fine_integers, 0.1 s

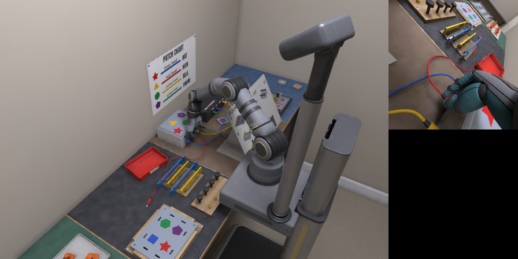R 490 -124 49, -1 -26 -97, -2 97 -26, 4, tips 15 30 105, 23 46 105, 5 47 105. Base. Camera -154 880 1093, 41 -65 -64, -85 -53 -1
49044,-12428,4913,308,-30986,4027,438,1536,2958,10450,2255,4578,10533,464,4734,10497,0,0,0

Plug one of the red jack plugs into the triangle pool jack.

49992,-12488,5017,284,-31062,4083,0,1536,5235,9433,1795,3477,10041,438,3677,9939,14,21,0
